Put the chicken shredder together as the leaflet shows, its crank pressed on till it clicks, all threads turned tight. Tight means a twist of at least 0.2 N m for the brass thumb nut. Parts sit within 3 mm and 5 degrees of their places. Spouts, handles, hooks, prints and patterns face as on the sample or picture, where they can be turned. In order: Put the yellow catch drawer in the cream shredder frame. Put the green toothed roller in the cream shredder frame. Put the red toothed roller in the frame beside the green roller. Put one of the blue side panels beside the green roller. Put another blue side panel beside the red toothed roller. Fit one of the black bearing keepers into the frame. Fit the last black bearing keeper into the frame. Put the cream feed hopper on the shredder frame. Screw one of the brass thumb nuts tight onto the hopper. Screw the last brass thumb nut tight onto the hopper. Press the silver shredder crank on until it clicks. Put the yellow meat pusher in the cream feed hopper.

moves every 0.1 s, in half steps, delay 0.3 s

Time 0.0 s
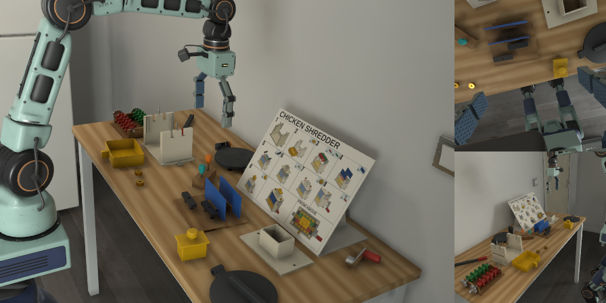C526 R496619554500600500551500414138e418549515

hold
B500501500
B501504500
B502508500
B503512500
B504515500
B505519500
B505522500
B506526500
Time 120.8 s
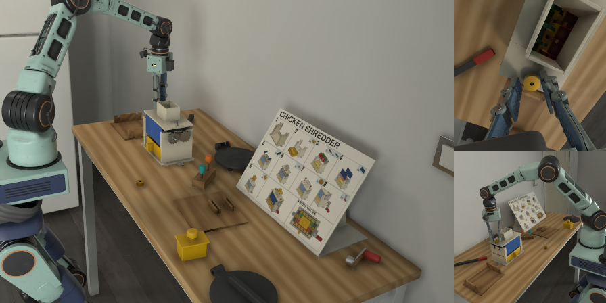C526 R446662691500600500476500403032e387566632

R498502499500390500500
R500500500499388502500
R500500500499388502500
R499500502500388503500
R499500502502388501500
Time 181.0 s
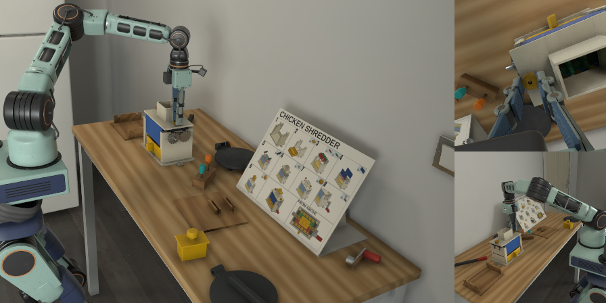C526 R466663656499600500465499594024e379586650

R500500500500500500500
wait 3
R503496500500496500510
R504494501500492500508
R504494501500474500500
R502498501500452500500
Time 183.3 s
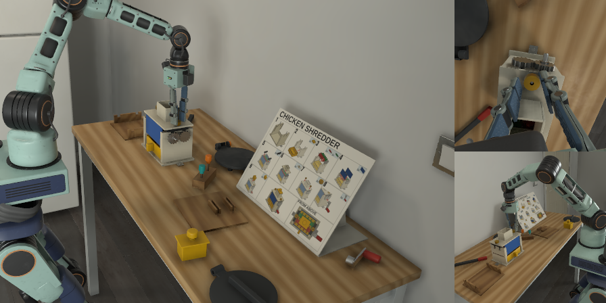C526 R466662656500600500451500413032e385567633

R499502502499388502500
R500500500500388500500e518484473
R501500498500390500500
R498500499499388502500
R500500500500388500500
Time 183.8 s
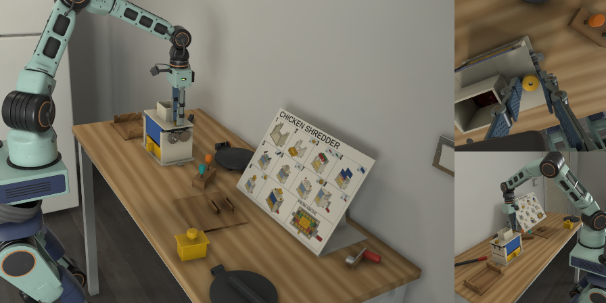C526 R466662657500600500551500414032e390561625

R500500500500390500500e513492480
R500500500500390500500
R499500502500390500500
R500500500500388500500
R500502500500388500500e514496485
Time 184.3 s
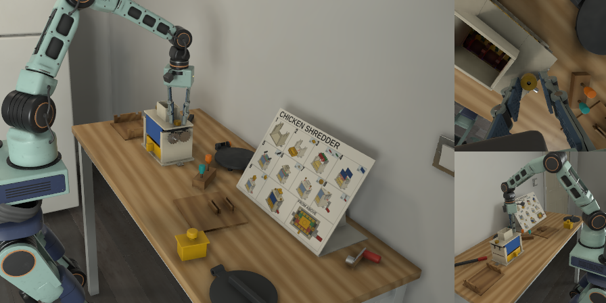C526 R466662656500600501600500501032e395558618

R500500500500390500500
R500500500498388499500
R500500500500394500500
R500502500500414500500
R500500500500436500500
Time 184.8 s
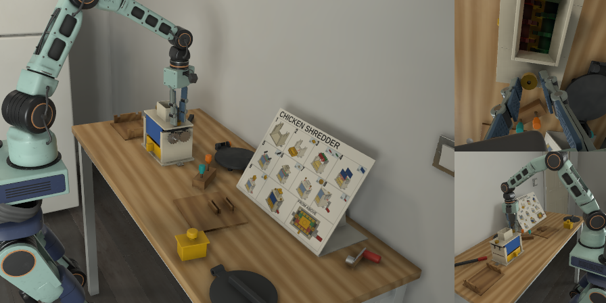C526 R466662657500600501550499587032e399557613

R498500499500462500500
R499500502500486500468
R500500500
R500500500500508500500
R500500500500528500500
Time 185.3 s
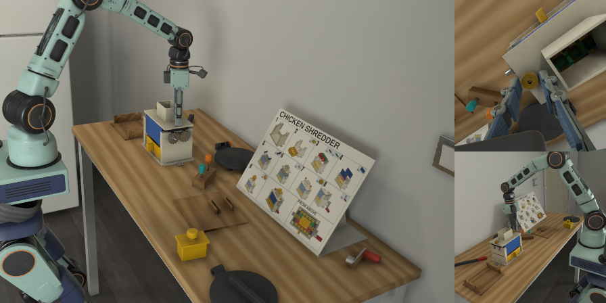C526 R466662657500600500481500598032e402556609

R500500500500550500500e490502513
R500500500500576500500
R500498500500600500500
R500498503500610500500
R500498503501612498500e483504522
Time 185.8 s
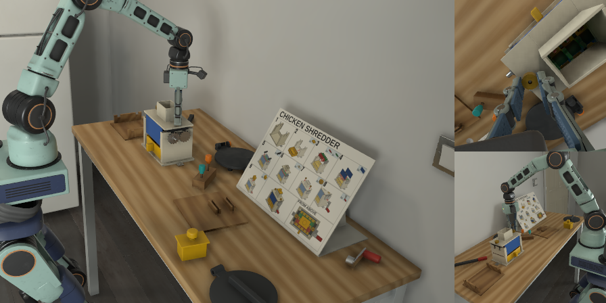C526 R466662656500600500499500600025e401556610

R502498501501610498500
R503498502501610498500
R503498502501612498500
R503498502501612498500e481510526
R503498502501612498500
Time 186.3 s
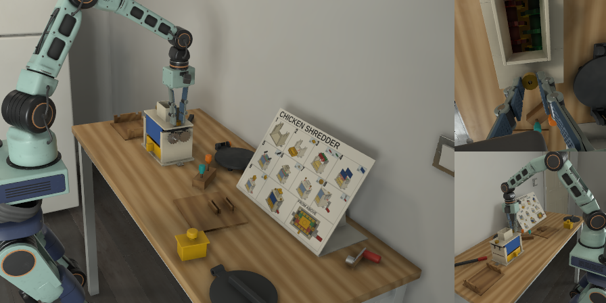C526 R466663656500600500583500555024e397557615

R503498502501612498500
R505498504501612498500
R506496502500612497500e480514530
R506496502500612497500
R506496502500612497500
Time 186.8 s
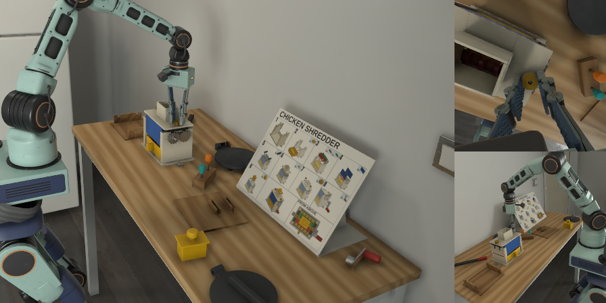C526 R466663656500600500590501456024e393559621

R506496502501612498500e480518530
R507496500501612498500
R507496500500610497500
R507496500500612497500e479524532
R507494500500612497500
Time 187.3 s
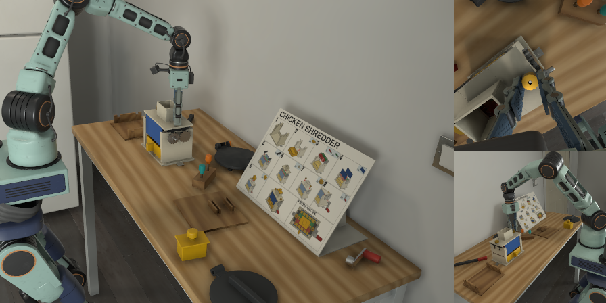C526 R465663656499600500506500400024e388564629

R507494500500614497500
R507494500501612496500e480530533
R506494499500610497500
R506494499500610497500
R506494499500612497500e484534531
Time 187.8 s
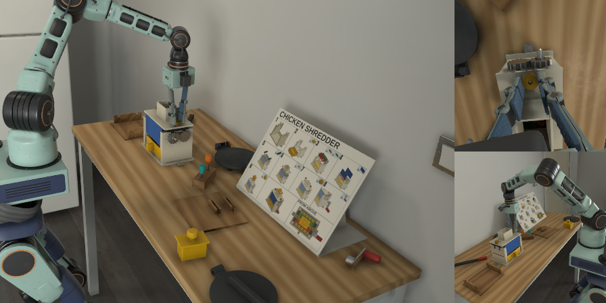C526 R465663657499600500417499444024e384570637

R506494499500614497500
R506492499500614497500
R506492499501612496500e489536527
R504492501501606496500e489536527
R504492501501588498500e493530520
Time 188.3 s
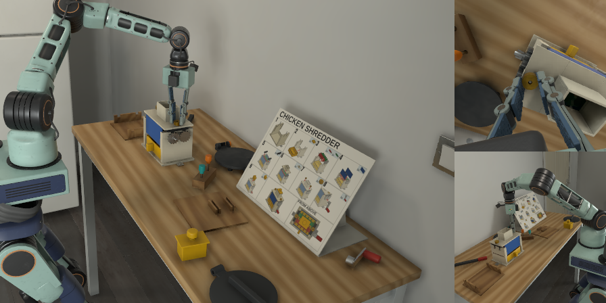C526 R466663657499600500410499543024e380579645

R504492501501564498500
R504492501501534498500
hold
R504492501500502497500
hold
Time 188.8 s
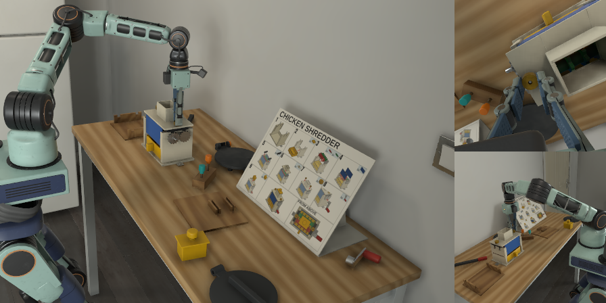C526 R466664656499600500475500597024e378587651

hold
R500500500500500500500
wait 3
R500500500500500500510
R500500500500500500508
hold
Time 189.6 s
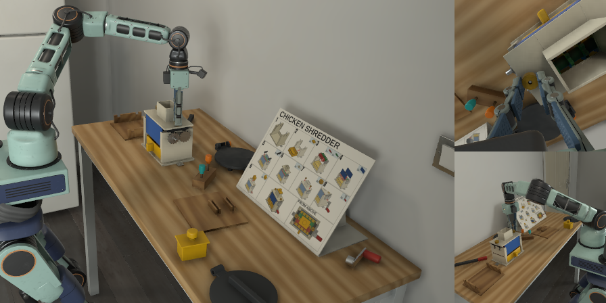C526 R466664656500600500480500598024e378588651

hold
R500500500500498500500
R503496500500482500500
R504494501501460498500
R503494500500432500500
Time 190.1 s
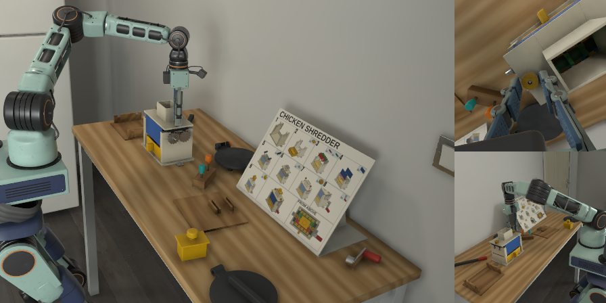C526 R466664656500600500480500598032e378588651

R500498500498410499500e503474482
R502500501498398499500
R500502500497394500500
R500500500499396502500e508468476
R500500500500396500500
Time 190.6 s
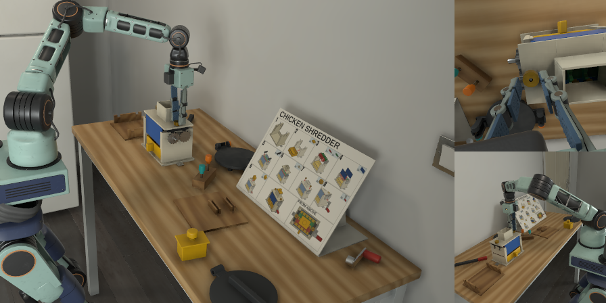C526 R466663657500600500430500571032e379583648

R500500497498396499500
R500500497498396499500e511472473
R500500500499394502500
R500500500499396502500
R500500500500412500500
